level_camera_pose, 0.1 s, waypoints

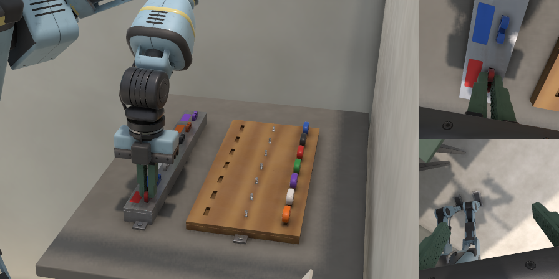R -592 388 813, 0 100 0, -72 0 -70, 110. L -109 671 1152, 0 100 0, 98 0 -21, 7. Base. Camera 720, 1 44 90, 100 -1 0
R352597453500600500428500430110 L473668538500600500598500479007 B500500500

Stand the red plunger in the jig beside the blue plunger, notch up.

L473669538500600500598500479000
